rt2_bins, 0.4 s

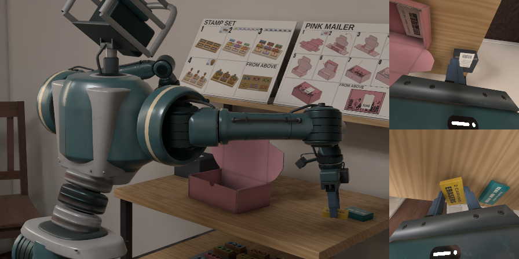R 529 -337 46, 7 -13 -99, 89 45 0, 45. L 481 229 202, 31 -3 -95, 8 100 0, 0. Base. Camera -906 -1229 567, 69 70 -18, 71 -70 2

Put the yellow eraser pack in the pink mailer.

0 87 200 156 127 126 183 159 128 128 128 128 128 128 255 128 128 128
